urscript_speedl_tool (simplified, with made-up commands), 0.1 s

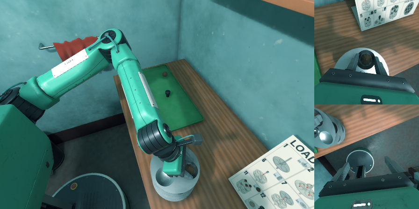R -62 404 -34, 0 100 0, 16 0 -99, 110. L 87 533 186, 52 85 -9, -18 0 -98, 47. Base. Camera 706, -3 74 67, 100 4 0

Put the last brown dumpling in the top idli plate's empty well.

right: speedl(in_tool([0.000, 0.000, 0.000, 0.00, 0.00, 0.00]), a=5)
right: rq_move(0)
left: speedl(in_tool([0.008, 0.001, -0.007, 0.00, 0.00, 0.00]), a=5)
left: rq_move(137)
set_base([0.000, 0.000, 0.00])
